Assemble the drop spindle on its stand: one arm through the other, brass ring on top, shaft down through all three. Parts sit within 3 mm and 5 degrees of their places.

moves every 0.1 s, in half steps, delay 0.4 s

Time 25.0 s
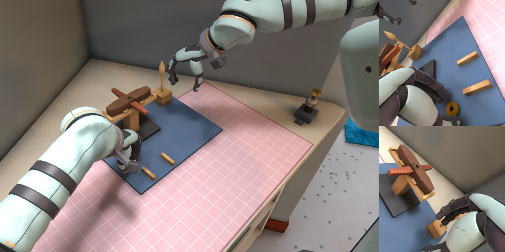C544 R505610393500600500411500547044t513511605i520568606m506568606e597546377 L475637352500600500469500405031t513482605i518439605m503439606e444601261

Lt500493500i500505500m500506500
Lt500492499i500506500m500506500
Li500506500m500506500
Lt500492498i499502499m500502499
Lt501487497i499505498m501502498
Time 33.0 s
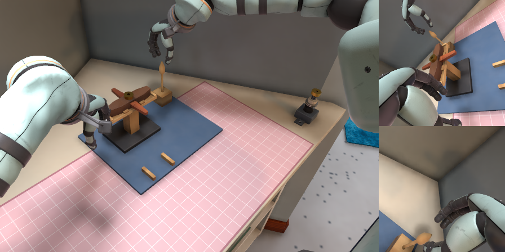C544 R490606413500600500433500574030t513518604i520560605m506560605e576549374 L463610347500600500486500401041t513487604i518434605m504434605e439584255

Rt500504500i500495500m500495500
R502500499t500504500i500495500m500495500
Rt500505500i500495500m500495500
Rt500503500i500494500m500494500
Rt500503499i500498499m500498499
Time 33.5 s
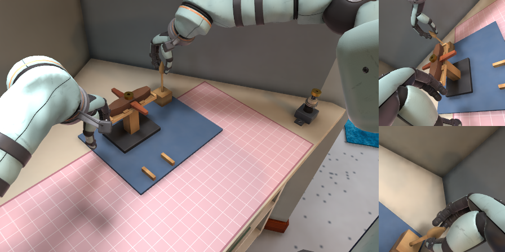C544 R490613414500600500433500574017t513524605i520553605m506553605e576552375 L463610347500600500486500401041t513487604i518434605m504434605e439584255

Rt500509497i499497498m499497498
Rt501515495i499496498m499496497
Rt501515495i498495498m499494497
R502494496i498493498m500493497
R502488496t501513496
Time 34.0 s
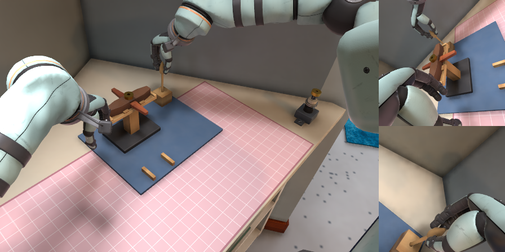C544 R490613414500600500433500574011t513525605i520548606m506548606e576552375 L463610347500600500486500401041t513487604i518434605m504434605e439584255

R503478498
R504466500
R505452501
R505436501
R504420500
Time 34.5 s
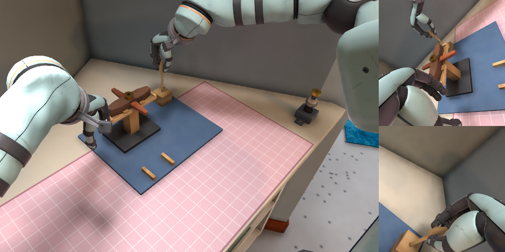C544 R490612414500600500433500574009t513527604i520548606m505549605e576552375 L463610347500600500486500401041t513487604i518434605m504434605e439584255

R501406495
R497400488
R490404476
R474432448
R459464422
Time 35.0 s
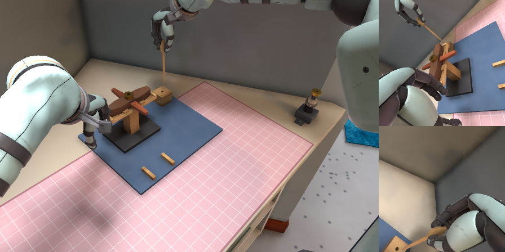C544 R490596414499600500433500574009t513527604i520548606m505549605e577546373 L463610347500600500486500401041t513487604i518434605m504434605e439584255

R451484408
R452496405
R455500411
R462500423
R474504448
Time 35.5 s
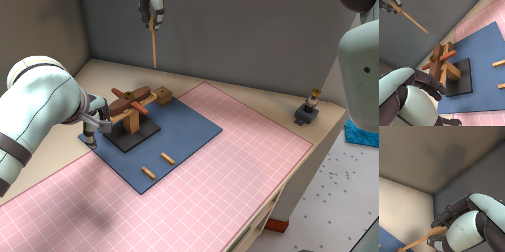C544 R483578401500600500433500574009t513527604i520548606m505549605e573537366 L463610347500600500486500401041t513487604i518434605m504434605e439584255

R487510470
R497508488
hold
hold
hold
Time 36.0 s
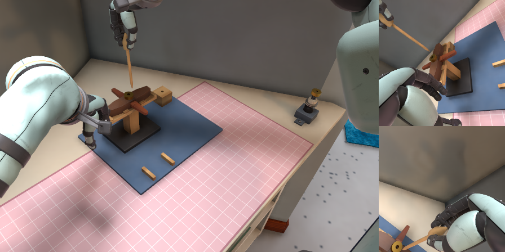C544 R473579382500600500433500574009t513527604i520548606m505549605e565534358 L463610347500600500486500401041t513487604i518434605m504434605e439584256

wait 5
R504498500501500502500
R503500498501500506500
R503502498502500508500
R503504498
R503502501
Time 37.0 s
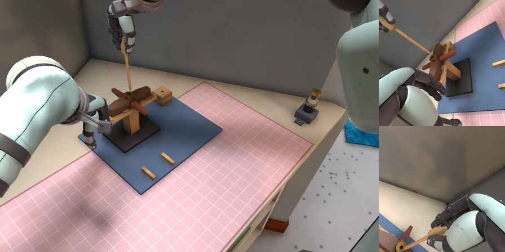C544 R473580381500600500433500574009t513527604i520548606m505549605e564534357 L463610347500600500486500401041t513487604i518434605m504434605e439584255

R502502499
R503504498
R503506498
R503506498
R503508498
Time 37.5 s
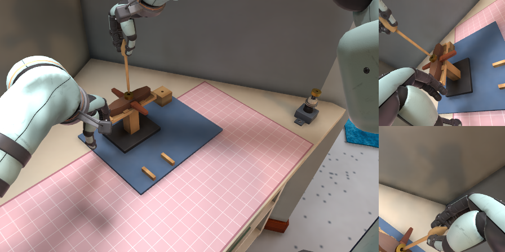C544 R473582381496600501433497574009t513527604i520548606m505549605e566534359 L463610347500600500486500401041t513487604i518434605m504434605e439584255

R505508497
R505508497
R503508498
R503508498
R503506498
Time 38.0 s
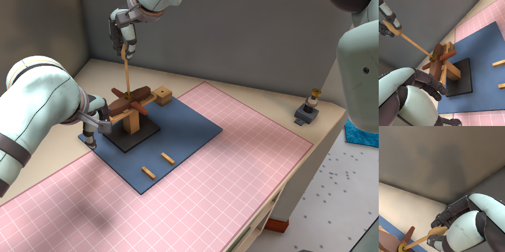C544 R473584381496600501433497574009t513527604i520548606m505549605e566535359 L463610347500600500486500401041t513487604i518434605m504434605e439584255

hold
R502500499498500501500
R503498498
hold
hold
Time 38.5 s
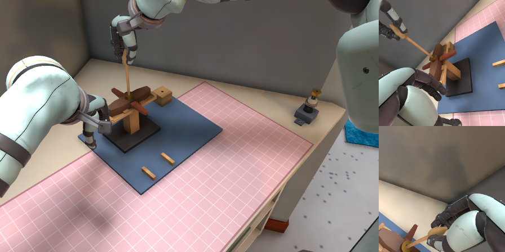C544 R473587380496600501433496574009t513527604i520548606m505549605e566536360 L463610347500600500486500401041t513487604i518434605m504434605e439584255

R503506501
R502516499
R503526498t500513496i499493497
R503532498501500502500e492510502
R503542501
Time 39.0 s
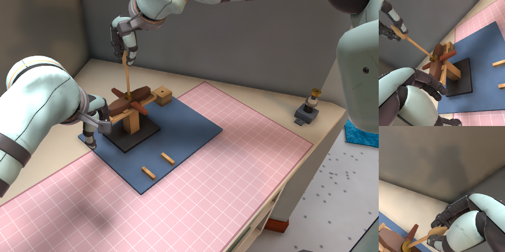C544 R473587380495600500433497574009t513527604i520548606m505549605e566536360 L463610347500600500486500401041t513487604i518434605m504434605e439584255

R502550499
R503550498
R504546500
R504532500
R503518498
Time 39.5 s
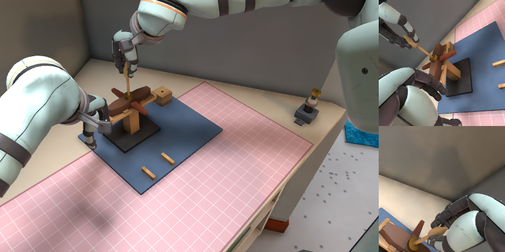C544 R473596380495600501433496574009t512527604i520548605m505549605e565538361 L463610347500600500486500401041t513487604i518434605m504434605e439584256

R503506498
hold
hold
Rt501510497i499496498m500494497
Rt500503499i500498499m500498499
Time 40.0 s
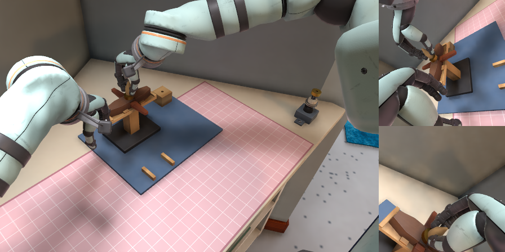C544 R473607380495600501433496574009t512527604i520548605m505549605e563542363 L463610347500600500486500401041t513487604i518434605m504434605e439584255

Rt500499500i500501500m500501500
Rt500499500i500501500m500501500
Rt500499500i500502500m500502500
R502498499t500498500i500502500m500502500
Rt500494500i500507500m500507500
Rt500490500i500512500m500512500
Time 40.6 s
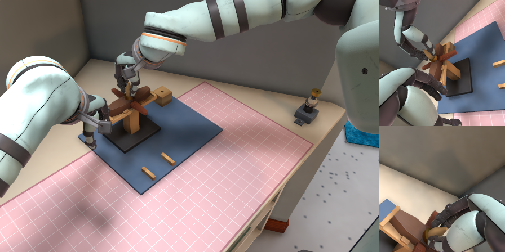C544 R473607380495600501433496574011t512526604i520548605m506549606e563542363 L463610347500600500486500401041t513487604i518434605m504434605e439584255

Rt500486500i500516500m500516500
Rt501487500i500514500m500514500
Rt501492500i500509500
hold
Rt500499500
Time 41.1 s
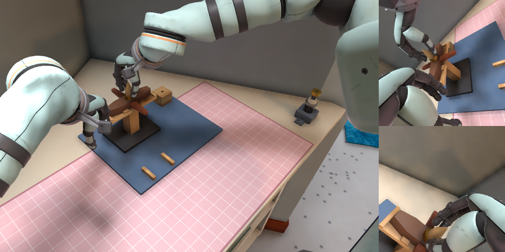C544 R473607381495600501433496574024t512520605i520556605m506557606e563543363 L463610347500600500486500401041t513487604i518434605m504434605e439584255

hold
R503494498 L503496498
R503484498 L506490490
R504470500 L510482478
R508450498 L512478470
R516438495 L514476464
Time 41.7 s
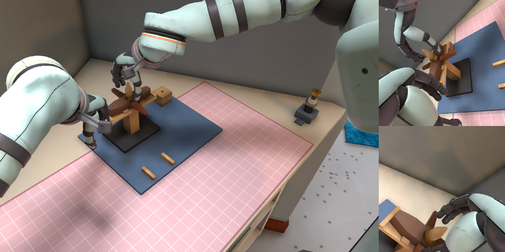C544 R473607380495600501433496574050t513508605i520570605m506571606e563543363 L463610347500600500486500401041t513487604i518434605m504434605e439584255

R545446494 L514474464
R577462492 L515474466
R593476492 L515476470
R596484490 L513480474
R589488490 L507486484
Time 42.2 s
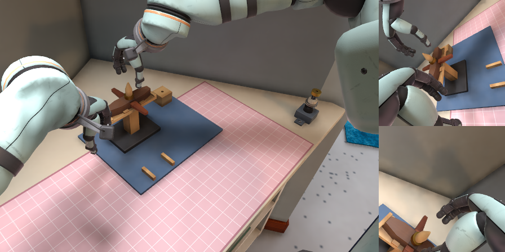C544 R475597380495600501433496574050t513508605i520570605m506571606e566538362 L465605340500600500486500401041t513487604i518434605m504434605e438581251

R576490491
R554494494
R535496496
R520498498
hold
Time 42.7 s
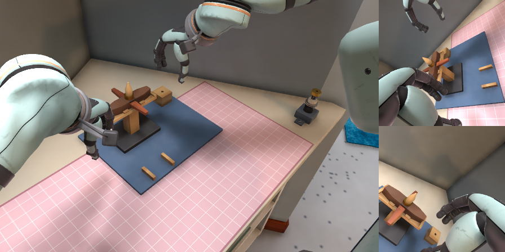C544 R499592378494600501433495574050t513508605i520570605m506571606e588530366 L468601334500600500486500401041t513487604i518434605m504434605e437577245

hold
hold
hold
hold
hold
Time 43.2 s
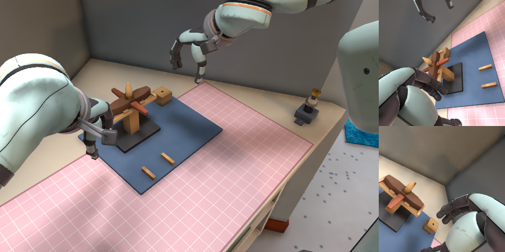C544 R505591378495600501433496574050t513508605i520570605m506571606e596529366 L467601334500600500486500401041t513487604i518434605m504434605e437577245

hold
hold
hold
hold
hold
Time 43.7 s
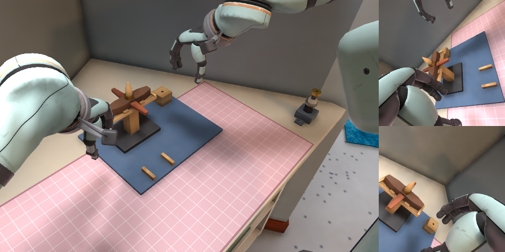C544 R505591378495600501433496574050t513508605i520570605m506571606e596529366 L467601334500600500486500401041t513487604i518434605m504434605e437577245

hold
hold
hold
hold
hold
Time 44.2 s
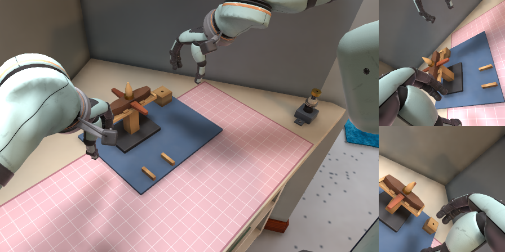C544 R505591378495600501433496574050t513508605i520570605m506571606e596529366 L467601334500600500486500401041t513487604i518434605m504434605e437577245

done
